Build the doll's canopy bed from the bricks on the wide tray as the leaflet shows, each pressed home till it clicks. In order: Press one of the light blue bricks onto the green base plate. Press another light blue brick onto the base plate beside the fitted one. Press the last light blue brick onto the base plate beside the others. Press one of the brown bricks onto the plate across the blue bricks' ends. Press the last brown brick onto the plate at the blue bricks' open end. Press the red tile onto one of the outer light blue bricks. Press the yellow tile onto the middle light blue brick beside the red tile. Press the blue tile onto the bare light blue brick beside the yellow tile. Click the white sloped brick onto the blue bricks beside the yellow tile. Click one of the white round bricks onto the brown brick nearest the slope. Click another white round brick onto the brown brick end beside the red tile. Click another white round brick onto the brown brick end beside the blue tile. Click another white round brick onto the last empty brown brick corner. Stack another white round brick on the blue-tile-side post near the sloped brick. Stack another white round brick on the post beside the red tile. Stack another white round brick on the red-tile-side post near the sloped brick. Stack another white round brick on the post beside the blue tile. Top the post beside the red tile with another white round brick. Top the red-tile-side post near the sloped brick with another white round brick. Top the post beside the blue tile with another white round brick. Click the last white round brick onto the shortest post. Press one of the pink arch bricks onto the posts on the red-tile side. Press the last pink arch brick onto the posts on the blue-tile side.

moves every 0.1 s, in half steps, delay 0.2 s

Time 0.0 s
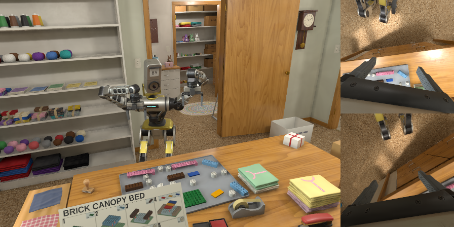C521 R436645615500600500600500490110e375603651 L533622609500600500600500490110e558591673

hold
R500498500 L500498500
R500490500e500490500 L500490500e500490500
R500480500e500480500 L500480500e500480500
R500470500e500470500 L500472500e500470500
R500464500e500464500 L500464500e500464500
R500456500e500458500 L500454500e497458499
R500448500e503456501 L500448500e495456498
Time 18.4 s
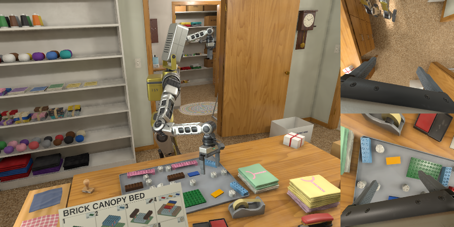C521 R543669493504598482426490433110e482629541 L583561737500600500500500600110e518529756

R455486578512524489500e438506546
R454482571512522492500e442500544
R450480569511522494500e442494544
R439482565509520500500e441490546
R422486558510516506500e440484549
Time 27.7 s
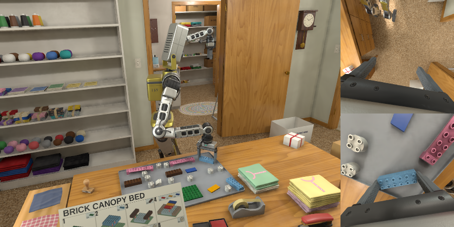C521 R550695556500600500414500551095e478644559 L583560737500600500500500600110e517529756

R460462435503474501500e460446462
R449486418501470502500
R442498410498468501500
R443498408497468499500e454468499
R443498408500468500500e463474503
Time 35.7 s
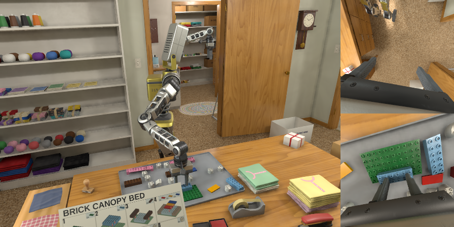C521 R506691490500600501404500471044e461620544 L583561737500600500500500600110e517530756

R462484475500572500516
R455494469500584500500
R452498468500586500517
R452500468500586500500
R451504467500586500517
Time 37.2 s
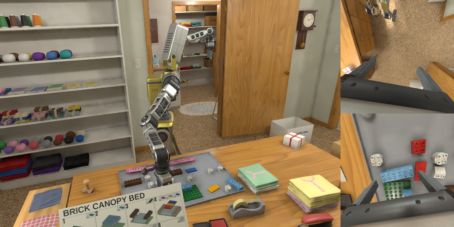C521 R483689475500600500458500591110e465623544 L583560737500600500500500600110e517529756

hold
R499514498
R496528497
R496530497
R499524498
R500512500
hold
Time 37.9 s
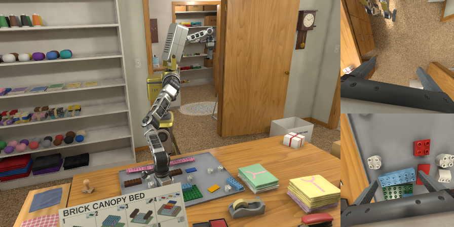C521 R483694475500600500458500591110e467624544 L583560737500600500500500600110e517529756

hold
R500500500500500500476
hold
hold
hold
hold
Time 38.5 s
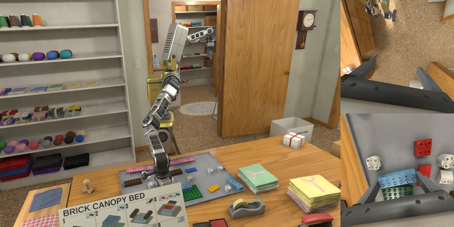C521 R483695475500600500458500591095e468625544 L583560737500600500500500600110e517529756

hold
R500486500
R502468499500496500500
R505448502500482500500
R513440504500462500500
R530456509500440500500
R547478512500426500500e498492496
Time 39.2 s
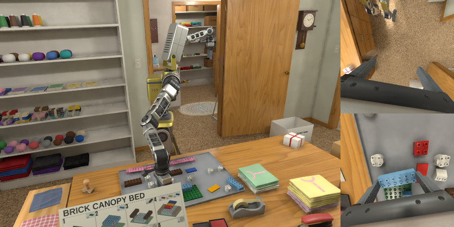C521 R484689475500600500452500588095e465622544 L583560737500600500500500600110e517529756

R555492514500420500500
R557498515502418499500
R556500516502418499500
R556502516500420500500
R553506515500422500500
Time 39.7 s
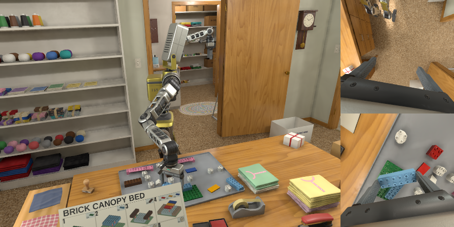C521 R496682478500600500408500538095e464619542 L583560737500600500500500600110e517529756

R549510513499430498500
R536514508499454498500
R521516505500478500500
R508510503500492500500
hold
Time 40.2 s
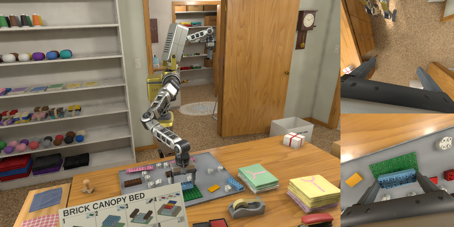C521 R509685482500600500403500474095e467617539 L583560737500600500500500600110e517529756

R500500500
hold
hold
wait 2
R499512498
R499524498e510514502
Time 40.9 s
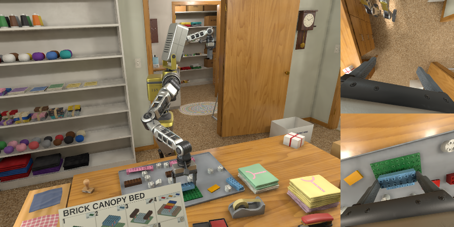C521 R510686482500600500404500471095e467617539 L583560737500600500500500600110e517529756

R501528497e511516503
R500526500
R500516500
hold
hold
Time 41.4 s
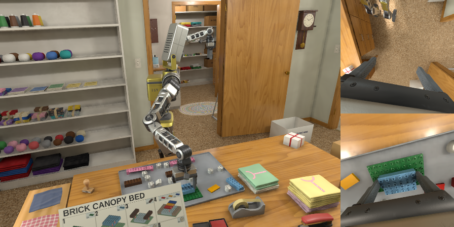C521 R510692482500600500404500471095e469620539 L583560737500600500500500600110e517529756

hold
R500504500
R500510500
R500516500
R500520500
R498522501
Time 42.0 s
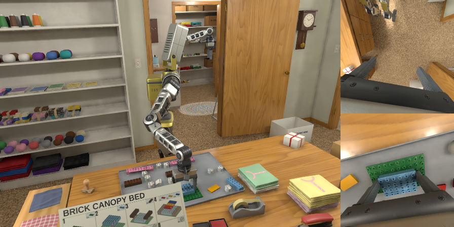C521 R510693482500600500404500471095e470620539 L583560738500600500500500600110e518529756

hold
R498518501
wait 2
R498508501
R498500501
hold
R499500503502500499510
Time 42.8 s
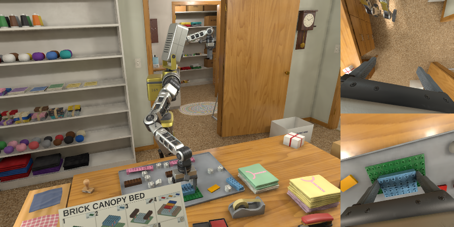C521 R510694482500600499404500471095e470621539 L583561738500600500500500600110e517529756

hold
R500498500
R500490500
R500482500
R500480500
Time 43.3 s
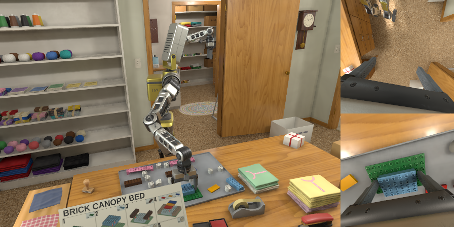C521 R510693482500600500404500471105e470620539 L583560737500600500500500600110e518529756

R500480500
R496488502
R496496505
R496502505
hold
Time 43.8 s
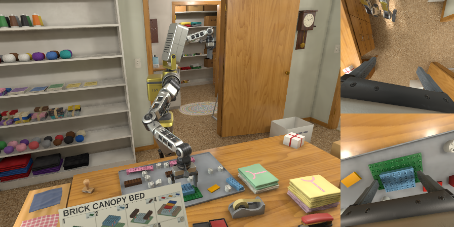C521 R510689482500600500404500471105e468619539 L583560737500600500500500600110e517529756

R500500500
R500500500500500500460
R500500500500500500460
R500500500500500500460
R500500500500500500480
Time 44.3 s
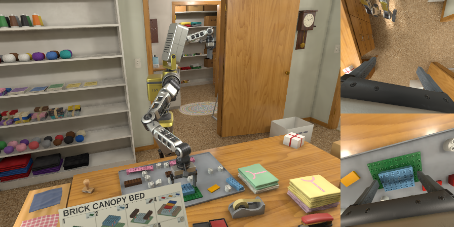C521 R509689483500600500404500471091e467619540 L583560737500600500500500600110e517529756

hold
hold
hold
R500506500
R500512500
R500522500
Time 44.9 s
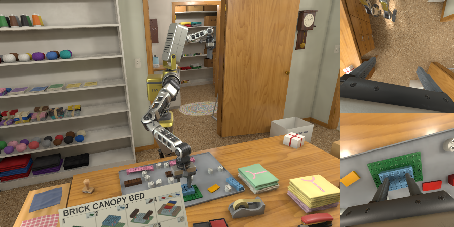C521 R509689483500600500404500471044e467619540 L583560737500600500500500600110e517529756

R500528500
R500536500
R499542498
R499540498
R500506496500500500500
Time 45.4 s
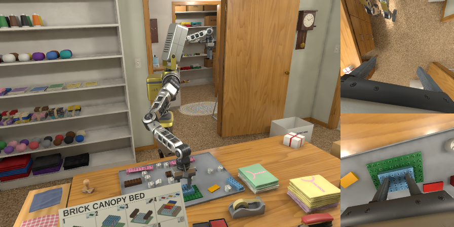C521 R509691483500600500404500471044e469619539 L583561738500600500500500600110e517529756

hold
hold
R500506500 L500500500
hold
R499504503
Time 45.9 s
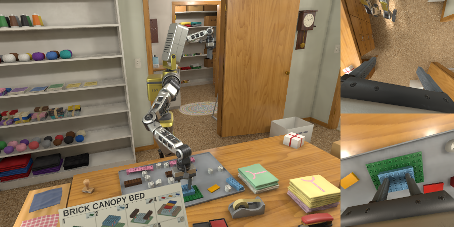C521 R509691482500600500404500471044e469619539 L583561738500600500500500600110e518529756

R497500504
R497498504
R499498503
hold
hold
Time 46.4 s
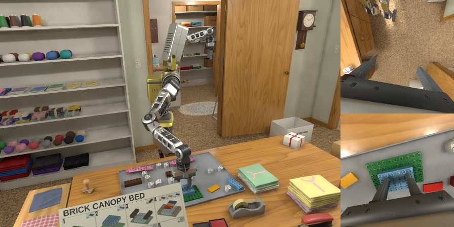C521 R509691483500600500404500471044e468619540 L583561737500600500500500600110e518529756

R505486502500508500500
R518474504500516500503
R548478509500532500500
R580488515500546500510
R598494519502554499500
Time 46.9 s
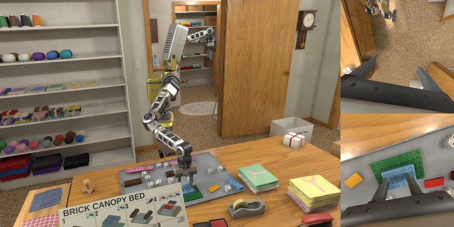C521 R511688483500600500403500477047e468618539 L583561737500600500500500600110e518529756

R600498520502556499511
R600500520500558500500e569518489
R600500520500558500511
R600500520500558500500
R600500520500558500511
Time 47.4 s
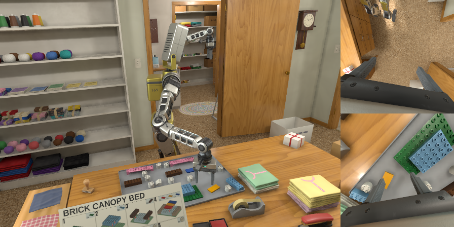C521 R539686489500600500405500531079e482622535 L583560737500600500500500600110e517529756

R602500519499558498500
R600502520499556498511e590516512
R598504519502554499500e594514521
R588508518502550499509
R563512513499532498500
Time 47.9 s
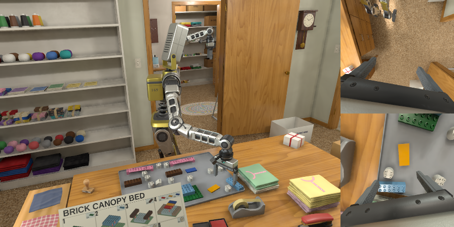C521 R566687494500600500434500575101e505625535 L583561737500600500500500600110e517529756

R535516507499516498500
R514512502
R504504500
hold
hold
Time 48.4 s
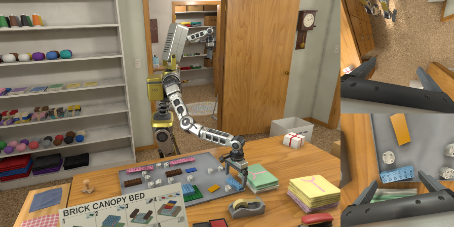C521 R578690497500600500452500588110e521626540 L583561737500600500500500600110e517529756

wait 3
R500514500
R498526501
R498528501
R499520498
R499512498
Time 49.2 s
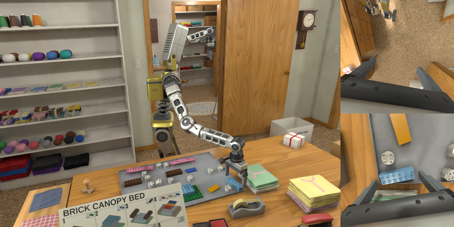C521 R578692497500600500452500588110e521626540 L583561737500600500500500600110e517529756

hold
hold
R500500500499500498476
hold
hold
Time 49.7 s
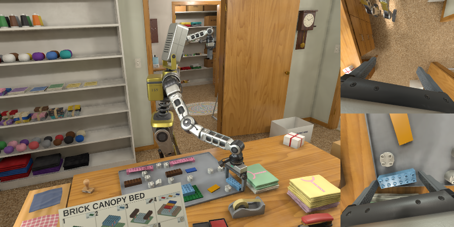C521 R577696497500600500452500588110e522627541 L583561737500600500500500600110e517529756

hold
hold
hold
R500486500
R497468499500496500500
R487448496500486500500
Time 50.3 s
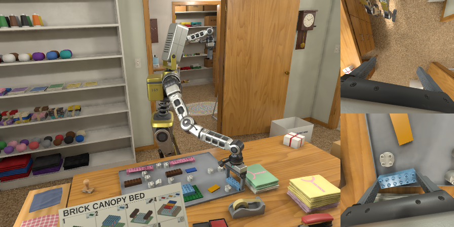C521 R577696497501600500452500588095e521627541 L583561737500600500500500600110e517529756

R468440490500472500500
R440460479501460502500e439488478
R418486473501450502500
R408498471500446500500
R407498469500446500500
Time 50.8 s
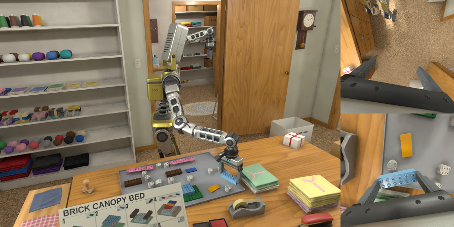C521 R568684493501600500432500573095e511624536 L583561737500600500500500600110e517529756

R407500469500446500500
R407500469500446500500e436488499
R407500469498446501500e441492504
R407500469499446503500
R407500467499446503500
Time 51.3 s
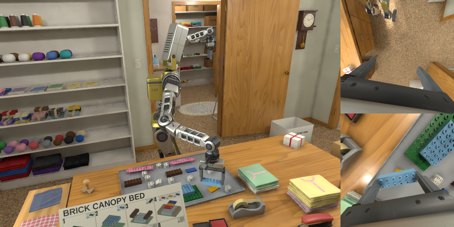C521 R545683486501600500406501535095e490620533 L583561737500600500500500600110e518529756

R407502469500448500500
R413506471500450500500
R422508475498454501500
R448514482498470501500
R472518490500486500500
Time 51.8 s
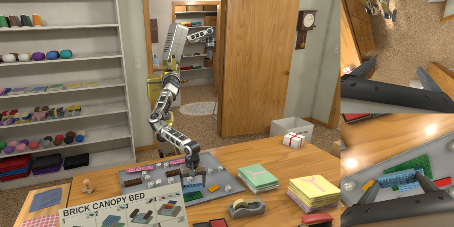C521 R518684476501600500402501482095e477616534 L583561737500600500500500600110e517529756

R491512496
hold
hold
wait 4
R501512497
R503522494498498501500
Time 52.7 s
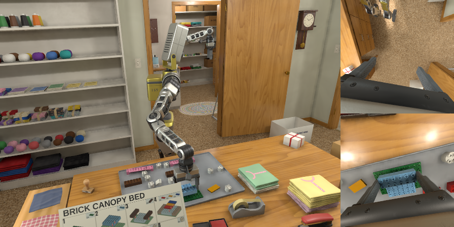C521 R512687474501600500404501472095e475616535 L583561737500600500500500600110e517529756

R503526496
R502524499
R500516500
hold
hold
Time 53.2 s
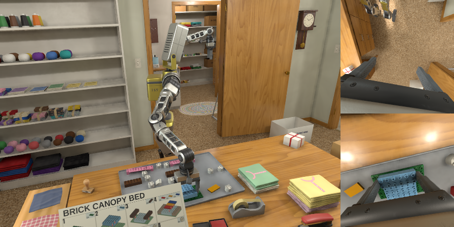C521 R512692474500600500404500471095e478618534 L583561737500600500500500600110e517529756

hold
R500504500
R500510500
R500516500
R500520500
R500522500
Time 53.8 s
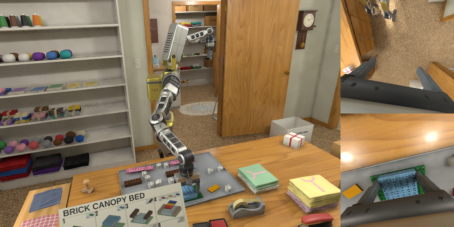C521 R512693474501600500404500471095e479618534 L583561737500600500500500600110e517529756

hold
hold
hold
hold
R499510503
R499502503
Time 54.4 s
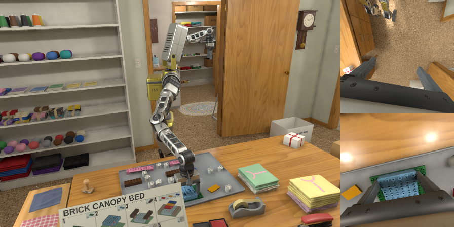C521 R513694474500600499404500471095e480618534 L583561738500600500500500600110e517529756

hold
R501500502502500499510
hold
R500500500
hold
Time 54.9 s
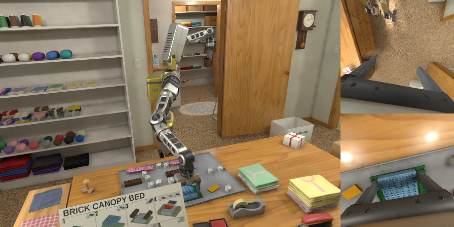C521 R513694474500600499404500471105e479618534 L583561737500600500500500600110e517529756

hold
R500490500
R500480500
R500476500
R500480500
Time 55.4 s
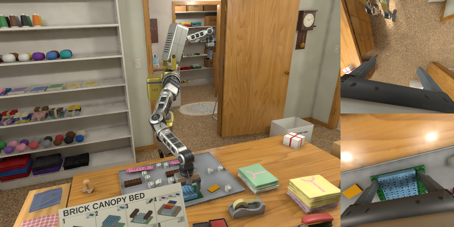C521 R513692474500600500404500471105e478618534 L583561737500600500500500600110e517529756

R496488497
R494496497
hold
hold
R500500500501500502460
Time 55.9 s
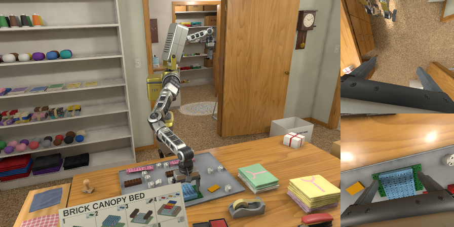C521 R512689474500600500404500471105e477616534 L583561737500600500500500600110e517529756

R500500500501500502460
R500502500500500500460
R500502500500500500480
hold
hold
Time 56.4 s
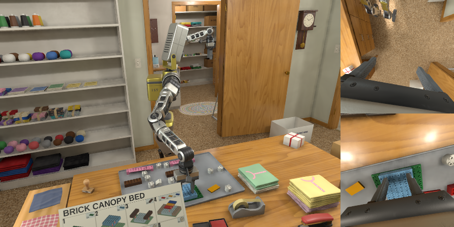C521 R512689474500600500404500471044e477616534 L583561737500600500500500600110e517529756

hold
R498506501
R498512501
R500522500
R500528500e513518504
R500536500
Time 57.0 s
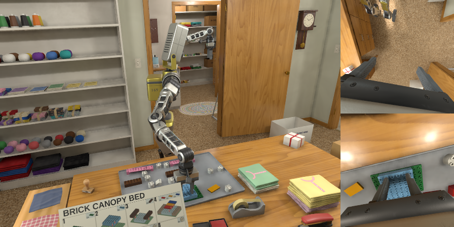C521 R512690474500600500404500471044e477616534 L583561738500600500500500600110e517529756

R499542498
R497540499
R497538499
hold
hold
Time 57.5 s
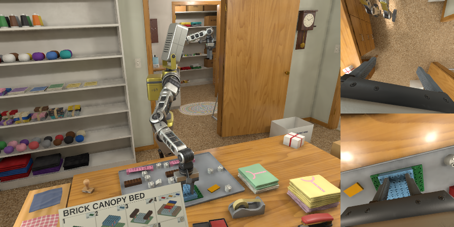C521 R512691474500600500404500471043e480618534 L583561739500600500500500600110e517529756

R497516499
R497498499
R498492501
hold
hold
hold
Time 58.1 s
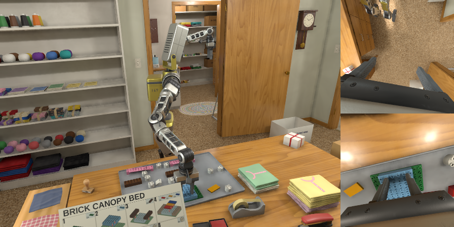C521 R512690474500600500404500471044e478617534 L583560737500600500500500600110e518529756

hold
hold
hold
hold
hold
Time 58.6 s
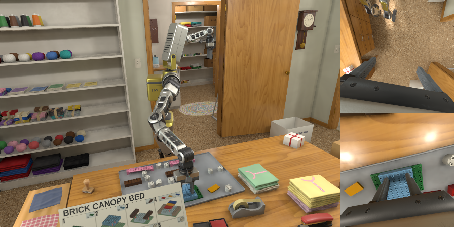C521 R512690474500600500404500471044e477617534 L583560737500600500500500600110e518529756

R497488504
R494478514500500500503
R489480544
R481488573500500500512
R474494588e423518556
R472498593502498499514e434534568
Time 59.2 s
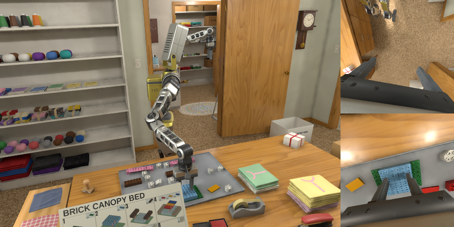C521 R510687478500600500404500471047e471616537 L583561737500600500500500600110e518529756

R475502594e446544578
R477504595500498500513e454542580
R475502596e454524576
R475502594502498499514e456518577
R476506589e463514573
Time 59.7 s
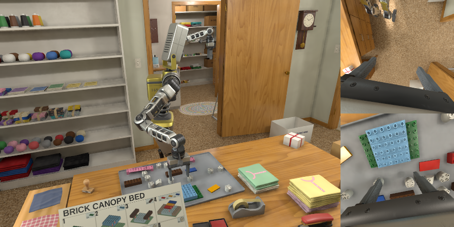C521 R503686503500600500405500470086e454625555 L583561737500600500500500600110e517529756

R480512578500500500510e473516570
R486516555e486514552
R493518531e497510529
R499514512
R501506502
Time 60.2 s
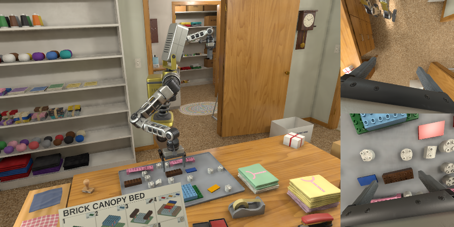C521 R497688525500600499405500469110e445629574 L583561738500600500500500600110e518529756

hold
hold
hold
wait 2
R499514498
R495530496
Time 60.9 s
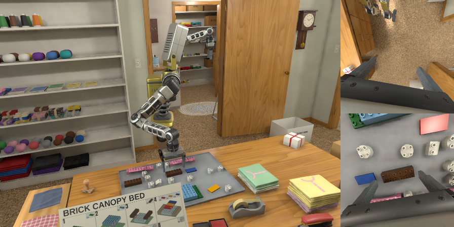C521 R497690526500600500405500469110e445630576 L583561737500600500500500600110e517529756

R496532497503500501500
R500526500
R500514500
hold
R500500500
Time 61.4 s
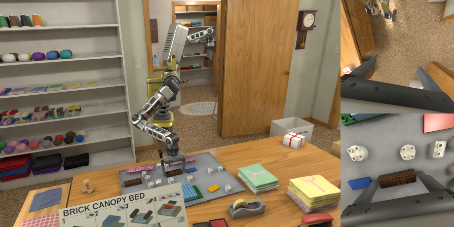C521 R497696526500600501405500469110e446631576 L583561737500600500500500600110e517529756

R500500500500500500476
hold
hold
hold
hold
hold
